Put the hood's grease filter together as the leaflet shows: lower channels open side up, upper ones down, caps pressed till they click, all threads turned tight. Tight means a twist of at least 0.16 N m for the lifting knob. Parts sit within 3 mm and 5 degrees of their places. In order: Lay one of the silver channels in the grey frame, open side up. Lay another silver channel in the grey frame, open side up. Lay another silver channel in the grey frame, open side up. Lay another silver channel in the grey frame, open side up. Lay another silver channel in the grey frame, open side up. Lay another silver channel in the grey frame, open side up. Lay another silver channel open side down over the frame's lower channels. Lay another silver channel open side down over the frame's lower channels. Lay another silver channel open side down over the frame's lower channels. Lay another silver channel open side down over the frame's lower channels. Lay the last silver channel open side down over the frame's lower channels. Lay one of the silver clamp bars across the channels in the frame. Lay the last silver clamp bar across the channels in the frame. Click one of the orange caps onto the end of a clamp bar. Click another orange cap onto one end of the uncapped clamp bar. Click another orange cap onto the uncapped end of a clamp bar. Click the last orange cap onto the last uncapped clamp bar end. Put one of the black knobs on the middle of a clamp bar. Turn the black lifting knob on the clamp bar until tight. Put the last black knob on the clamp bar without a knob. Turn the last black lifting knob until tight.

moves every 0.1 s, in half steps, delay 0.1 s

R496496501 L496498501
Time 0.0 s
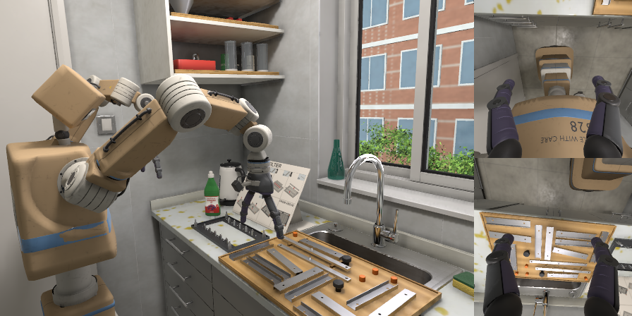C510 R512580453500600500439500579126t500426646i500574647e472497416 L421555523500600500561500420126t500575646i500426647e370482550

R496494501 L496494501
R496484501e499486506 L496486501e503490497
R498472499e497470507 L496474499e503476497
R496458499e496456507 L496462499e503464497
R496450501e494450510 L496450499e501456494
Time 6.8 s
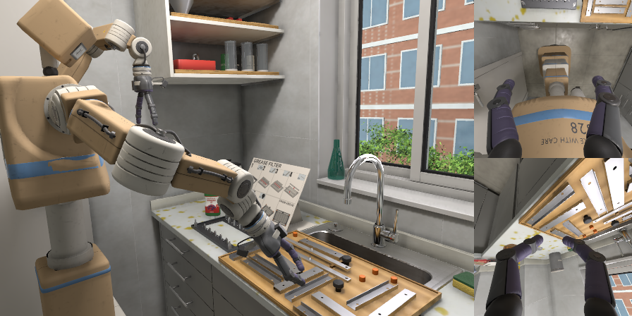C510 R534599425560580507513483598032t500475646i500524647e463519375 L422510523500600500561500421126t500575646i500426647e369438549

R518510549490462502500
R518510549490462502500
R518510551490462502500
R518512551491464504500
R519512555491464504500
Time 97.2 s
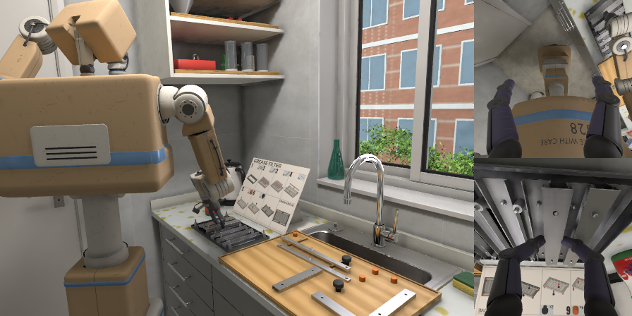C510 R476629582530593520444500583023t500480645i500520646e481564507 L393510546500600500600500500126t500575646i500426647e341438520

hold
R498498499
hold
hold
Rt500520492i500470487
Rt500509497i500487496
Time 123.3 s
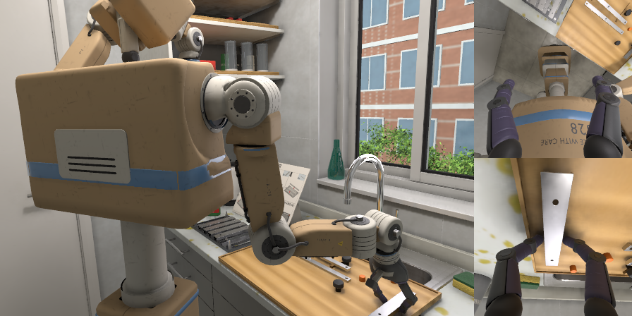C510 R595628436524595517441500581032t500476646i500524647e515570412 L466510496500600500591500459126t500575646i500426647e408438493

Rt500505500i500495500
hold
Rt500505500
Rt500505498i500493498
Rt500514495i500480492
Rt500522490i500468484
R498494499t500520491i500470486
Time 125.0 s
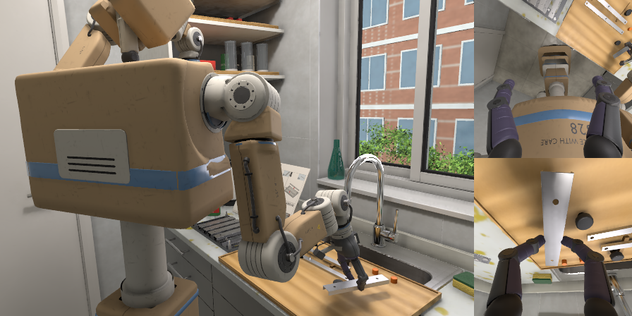C510 R572618446530595504480502598023t500480645i500520646e512569391 L466510496500600500591500459126t500575646i500426647e408438493

R424498526504532501500
R435496521502528501500
R460496514502518501500
hold
hold
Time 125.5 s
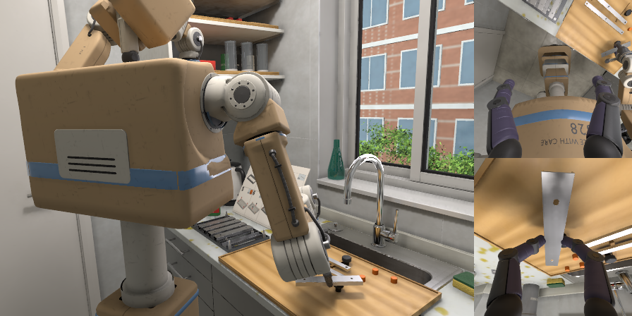C510 R557618451530595499503500600023t500480645i500520646e526565385 L466510496500600500591500459126t500575646i500426647e408438493

hold
hold
hold
R500496498
hold
hold
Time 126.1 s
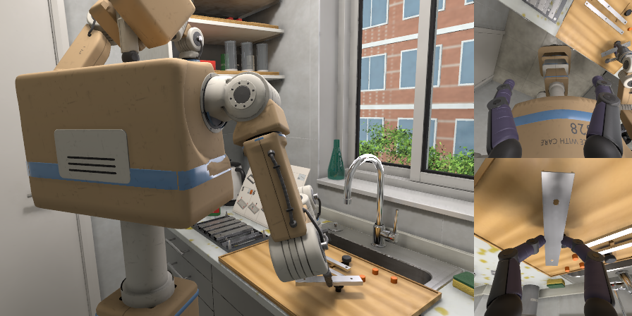C510 R557618451530595499503500600023t500480645i500520646e525566385 L466510496500600500591500459126t500575646i500426647e408438493

hold
B501501503
B505504512
B510508525
B516513538
R497496503 B521518551
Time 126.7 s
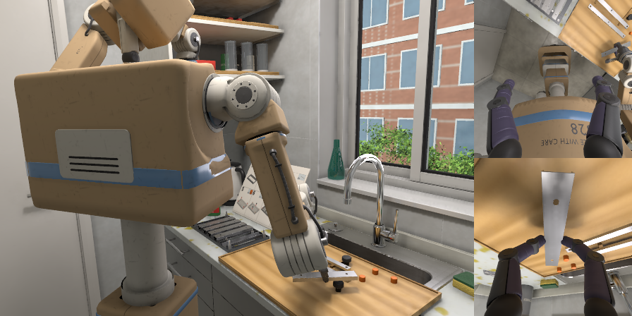C510 R555618459530596501498499600023t500480645i500520646e526566390 L462510500500600500593500464126t500575646i500426647e406438494

B525523561
B528526570
B530528576
B532529580
B532530580
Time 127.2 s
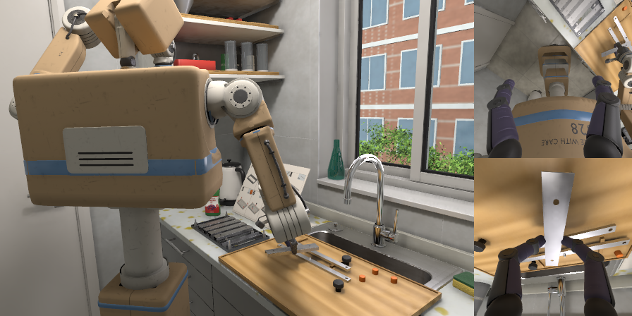C510 R538618503529595508475500597023t500480645i500520646e526566426 L438510521500600500599500487126t500575646i500426647e385438501

B531529578
B529527572
B526524565
B523521557
B519516546
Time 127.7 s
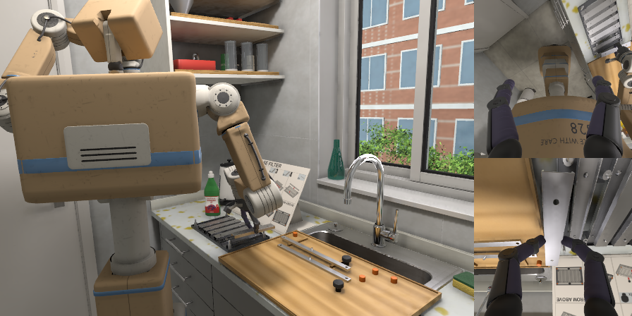C510 R508618544526595515451500587023t500480645i500520646e516565467 L407510535500600500599500513126t500575646i500426647e361438503

B513511533
B508507519
hold
hold
hold
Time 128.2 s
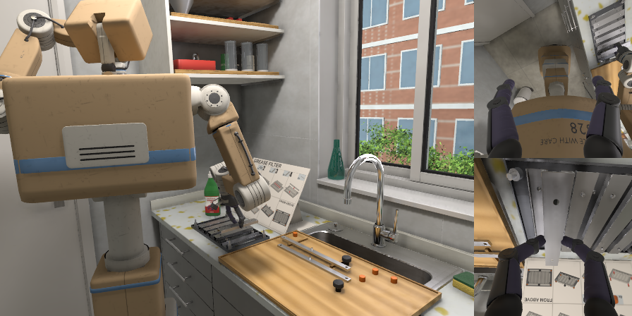C510 R496618555524595517444500583023t500480645i500520646e509565483 L396510538500600500598500521126t500575646i500426647e351438502

hold
hold
hold
hold
hold
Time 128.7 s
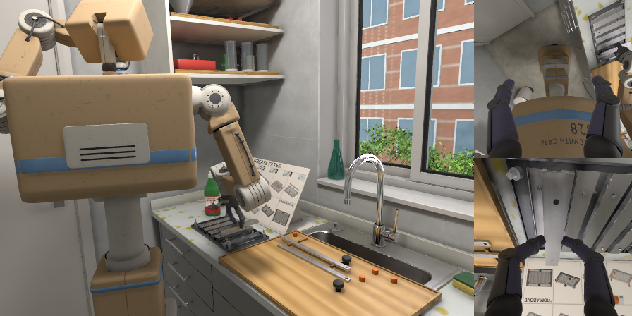C510 R496618555524595517444500583023t500480645i500520646e509566483 L396510538500600500598500521126t500575646i500426647e351438502

R499510494
R500522490
R500524490500502500500
R500518490
R498510492
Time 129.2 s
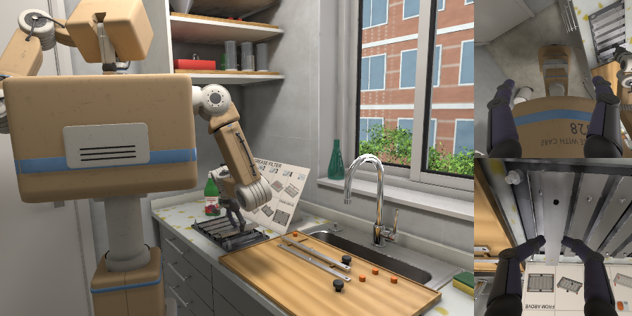C510 R497623554524596517445500583023t500480645i500520646e509565482 L396510538500600500598500521126t500575646i500426647e351438502

hold
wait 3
R498496499
R496496499
hold
hold
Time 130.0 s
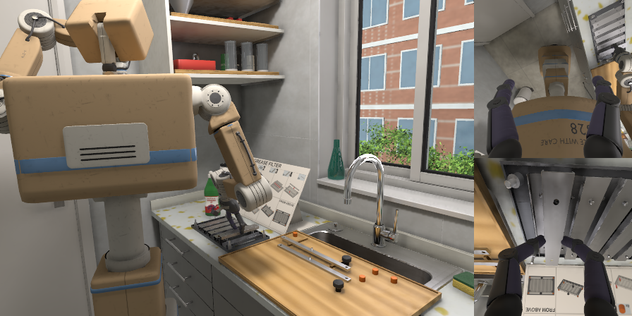C510 R496624554524596517445500583023t500480645i500520646e509565482 L396510538500600500598500521126t500575646i500426647e351438502

hold
R498496500
R501496504
R503498505500498500500
R503504503
R500508500
R498508499
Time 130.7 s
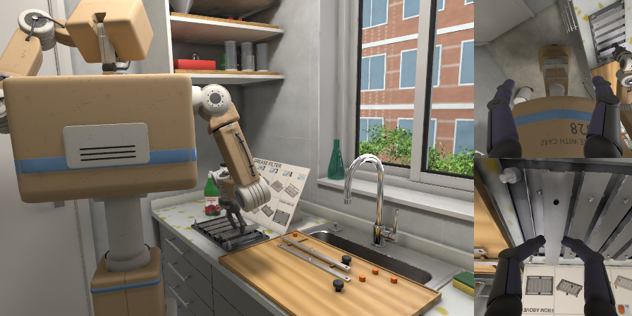C510 R497624555524596517444500583023t500480645i500520646e508566482 L396510538500600500598500521126t500575646i500426647e351438502

R497508497
R497508497
R499508496
R500508498
R498508499
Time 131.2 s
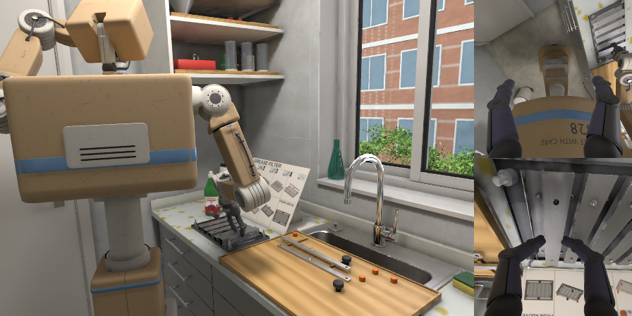C510 R497628555524596517444500583023t500480645i500520646e508566482 L396510538500600500598500521126t500575646i500426647e351438502

R498506499
hold
hold
hold
R498498499t500517494i500473488
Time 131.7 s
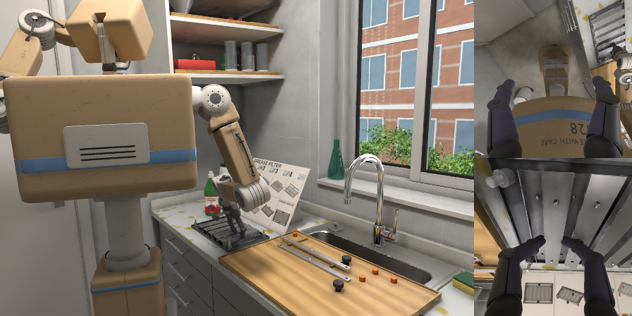C510 R497629555524596517444500583023t500480645i500520646e508566482 L396510538500600500598500521126t500575646i500426647e351438502

Rt500506498i500490497
Rt500499500i500501500
Rt500498500i500503500
Ri500502500
hold
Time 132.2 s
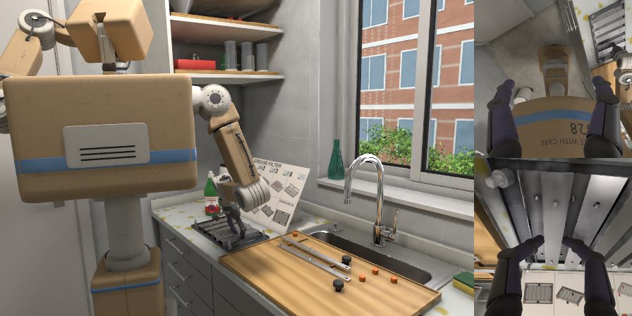C510 R497629555524596517444500583027t500478646i500522646e508566482 L396510538500600500598500521126t500575646i500426647e351438502

R500496498
R500484498t500500499
R501468496i500501500
R507452484i500501500
R517446469t500499500
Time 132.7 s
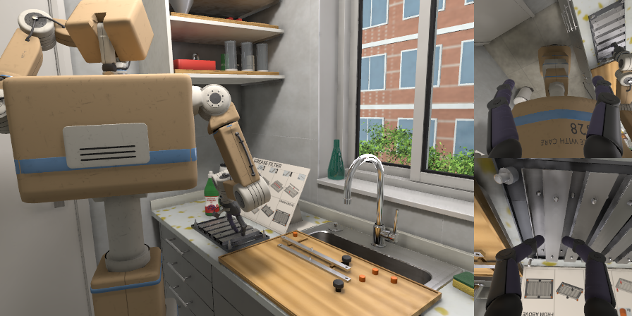C510 R497625555524596517444499583029t500477645i500523646e508566482 L396510538500600500598500521126t500575646i500426647e351438502

R533454447t500499501
R545470428t500498501
R551484420
R551492420i500501500
R545496430
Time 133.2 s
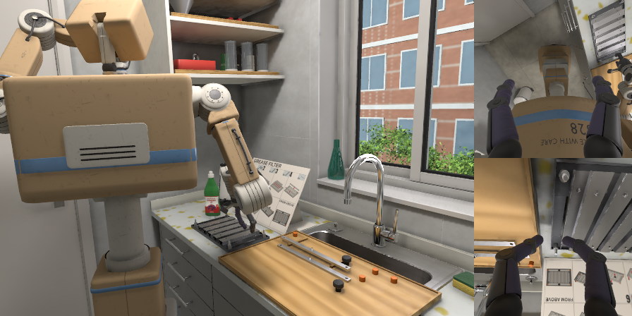C510 R507617539523596517444499583031t500476646i500523646e508562465 L396510538500600500598500521126t500575646i500426647e351438502

R534496445
R521496468
hold
R503498497
R501498498500500498500
